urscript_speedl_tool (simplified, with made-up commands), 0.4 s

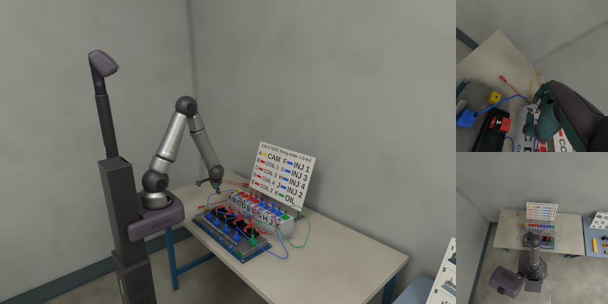R -94 719 1429, 22 94 25, -39 -15 91, 13, tips 17 27 106, 18 67 108, 6 43 74, -10 40 66, -21 39 60. Base. Camera 903, -1 32 95, 100 4 0

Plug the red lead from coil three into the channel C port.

speedl(in_tool([0.033, 0.107, 0.062, 0.10, 0.51, 0.01]), a=5)
rq_move(221)
set_thumb([0.000, 0.000, 0.000])
set_index([0.000, 0.000, 0.000])
set_middle([0.000, 0.000, 0.000])
set_ring([0.000, 0.000, 0.000])
set_little([0.000, 0.000, 0.000])
set_base([0.000, 0.000, 0.000])
